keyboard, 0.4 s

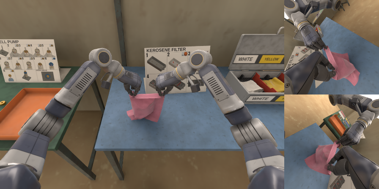R 99 445 444, -1 98 21, -100 0 -1, 0, tips 14 39 125, 16 52 126, 7 45 63, -10 43 56, -22 42 51. L -42 445 446, 0 99 15, -100 0 0, 0, tips 14 -38 125, 16 -53 126, 6 -45 63, -10 -43 56, -22 -41 51. Base. Head 0 45. Camera 616, 0 71 70, 100 0 0

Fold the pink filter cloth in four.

R> d7 f6 w37 L> d7 f7 w36 i2
